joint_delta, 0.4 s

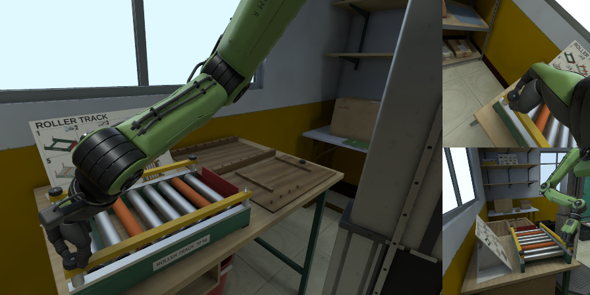R joints -24 41 102 -75 95, 297 -471 126, 0 0 -100, 22 -98 0, 11, tips 15 28 124, 16 65 125, 6 44 71, -10 40 63. Torso joints 921. Base. Camera 395 -94 445, -75 -56 -34, -61 79 4

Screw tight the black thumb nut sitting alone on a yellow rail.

R550473478410562489t504534485i505466483m500500495r500500495 B500500500
